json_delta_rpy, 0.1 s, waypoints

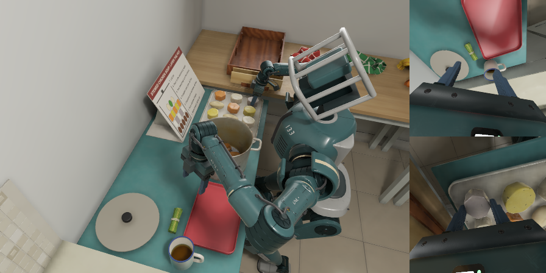R 274 -436 36, 18 0 -98, -1 100 0, 54. L 396 300 236, 10 15 -98, -81 58 1, 74. Base. Camera 252 782 985, 16 -67 -73, -97 -26 3

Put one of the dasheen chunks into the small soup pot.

{"right": {"position": {"x": 1.8, "y": 4.9, "z": 48.1}, "rotation": {"roll": 0.0, "pitch": -0.1, "yaw": -0.1}, "grip": 0.44}, "left": {"position": {"x": 0.5, "y": -0.2, "z": -0.2}, "rotation": {"roll": 0.0, "pitch": -0.1, "yaw": 0.0}}}
